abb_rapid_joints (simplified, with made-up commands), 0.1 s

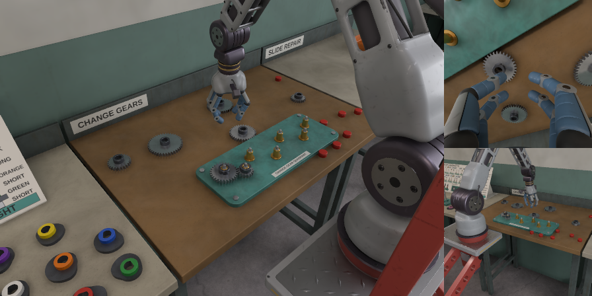R joints 6 32 111 -5 32 -67, 793 -71 78, 7 -5 -100, 43 90 -2, 36, tips 19 -26 147, 18 26 146, -18 26 146, -18 -25 147. Torso joints 450. Base. Camera 170 477 608, 60 -50 -62, -64 -76 0
MoveAbsJ [6.4,32.2,111.4,-4.8,32.2,-67.0], v10, fine, tool0;
g_MoveTo 36.0;
Set_thumb [18.6,-26.1,146.9];
Set_index [18.4,25.9,146.4];
Set_middle [-18.4,26.1,146.4];
Set_ring [-18.4,-25.5,146.7];
Set_torso [450.4];
Set_base [0.0,0.0,0.0];

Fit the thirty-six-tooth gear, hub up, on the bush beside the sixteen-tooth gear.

MoveAbsJ [8.9,38.2,99.7,-2.9,38.8,-80.4], v500, fine, tool0;
g_MoveTo 36.4;
Set_thumb [18.6,-26.2,146.9];
Set_index [18.4,26.3,146.5];
Set_middle [-18.4,26.4,146.5];
Set_ring [-18.4,-25.8,146.8];
Set_base [0.0,0.1,0.0];
